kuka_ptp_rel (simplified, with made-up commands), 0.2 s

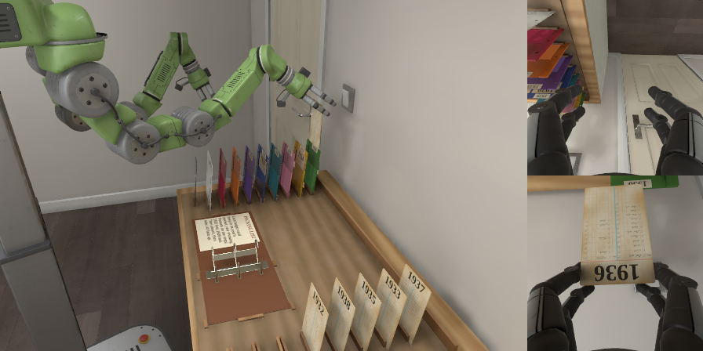R joints -11 31 42 49 0 -91 -36, 796 -171 350, 74 -30 -60, 37 93 0, 75, tips 18 -47 147, 18 44 147, -18 41 147, -18 -41 147. L joints 8 10 49 82 118 165 -5, 590 219 288, 39 -15 -91, 35 94 0, 94, tips 18 55 147, 18 -55 147, -18 -55 147, -18 54 147. Torso joints 797. Base. Camera -48 -1060 719, 50 73 -46, 82 -57 -1

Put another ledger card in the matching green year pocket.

R: PTP_REL {A1 -2.04, A2 2.82, A3 -3.65, A4 -3.20, A5 -3.38, A6 3.49, A7 2.24}
R: GRIP(60.0)
L: PTP_REL {A1 -0.06, A2 -0.01, A3 0.03, A4 -0.01, A5 -0.05, A6 0.00, A7 0.02}
L: GRIP(94.1)
